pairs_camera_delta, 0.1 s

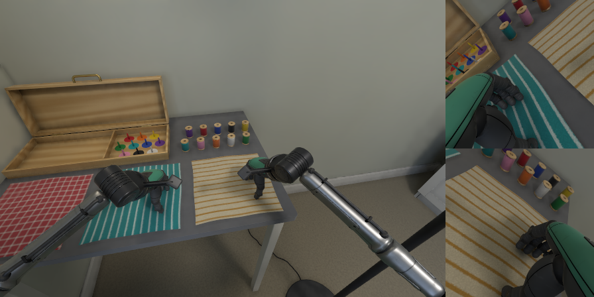R 93 116 615, -9 76 65, -25 -65 72, 59, tips 15 10 124, 21 84 125, 4 84 125, -13 85 121, -27 87 109. L -176 145 581, 7 74 66, 5 66 -75, 60, tips 15 -9 125, 21 -84 126, 3 -85 126, -12 -85 122, -26 -83 111. Base. Head 0 32. Camera 1281, 0 -76 -65

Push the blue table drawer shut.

R: position x=+1 y=+3 z=-1 grip=+2 thumb thumb_x=+0 thumb_y=-1 thumb_z=+0 index index_x=+0 index_y=+1 index_z=+0 middle middle_x=+0 middle_y=+0 middle_z=+0 ring ring_x=+0 ring_y=+0 ring_z=+0 | L: position x=+1 y=+4 z=-2 grip=-1 thumb thumb_x=+0 thumb_y=+0 thumb_z=+0 index index_x=+0 index_y=+0 index_z=+0 middle middle_x=+0 middle_y=+0 middle_z=+0 ring ring_x=+0 ring_y=+0 ring_z=+0 little little_x=-1 little_y=-4 little_z=-1 | base forward=+0 left=+0 turn_left=+0.0 | head pan=-0.1 tilt=+0.0
